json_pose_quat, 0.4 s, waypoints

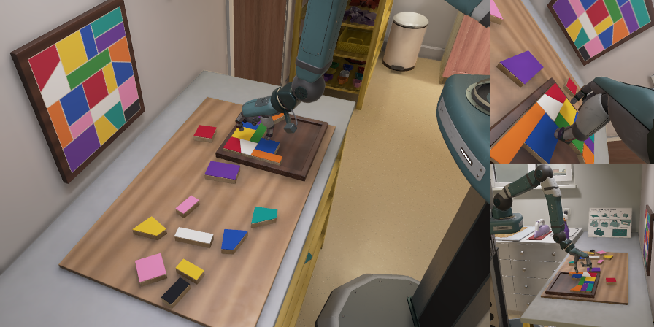R 510 -265 76, 6 -25 -97, 95 -28 13, 41, tips 15 8 124, 15 84 125, 7 44 74. Base. Camera 492 621 746, 3 -75 -66, -100 -5 0
{"arm": {"position": [0.510, -0.265, 0.076], "rotation": [0.119, 0.799, 0.587, -0.052], "gripper": 0.041, "thumb": [0.015, 0.008, 0.124], "index": [0.015, 0.084, 0.125], "middle": [0.007, 0.044, 0.074]}, "base": [0.000, 0.000, 0.000]}

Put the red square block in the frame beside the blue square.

{"arm": {"position": [0.635, -0.312, 0.066], "rotation": [0.087, 0.765, 0.631, -0.090], "gripper": 0.042, "thumb": [0.015, 0.007, 0.125], "index": [0.015, 0.085, 0.125], "middle": [0.007, 0.044, 0.073]}}
